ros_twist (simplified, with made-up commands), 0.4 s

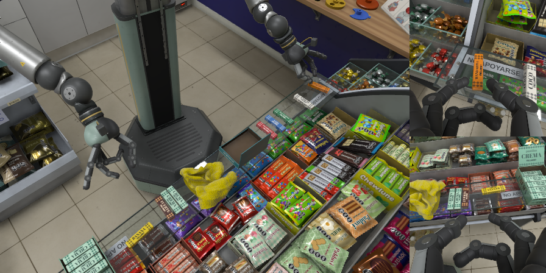R 458 -331 118, 77 11 -63, 14 -99 0, 33, tips 0 -26 145, 23 104 128, 0 25 147, -23 -22 97. L 384 454 42, 69 34 -64, 43 -90 0, 26, tips 0 23 145, 23 -104 128, 0 -21 146, -23 22 98. Base. Camera 935 -373 845, -51 32 -80, 51 86 2

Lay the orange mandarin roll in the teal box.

right_twist: {linear: {x: 0.000, y: 0.000, z: 0.000}, angular: {x: 0.00, y: 0.00, z: 0.00}}
right_gripper: {position: 0.033}
right_thumb: {thumb_x: 0.000, thumb_y: 0.000, thumb_z: 0.000}
right_index: {index_x: 0.000, index_y: 0.000, index_z: 0.000}
right_middle: {middle_x: 0.000, middle_y: 0.000, middle_z: 0.000}
right_ring: {ring_x: 0.000, ring_y: 0.000, ring_z: 0.000}
left_twist: {linear: {x: 0.016, y: 0.012, z: -0.056}, angular: {x: 0.01, y: 0.00, z: 0.03}}
left_gripper: {position: 0.026}
left_thumb: {thumb_x: 0.000, thumb_y: 0.000, thumb_z: 0.000}
left_index: {index_x: 0.000, index_y: 0.000, index_z: 0.000}
left_middle: {middle_x: 0.000, middle_y: 0.000, middle_z: 0.000}
left_ring: {ring_x: 0.000, ring_y: 0.000, ring_z: 0.000}
cmd_vel: {linear: {x: 0.000, y: 0.000}, angular: {z: 0.000}}
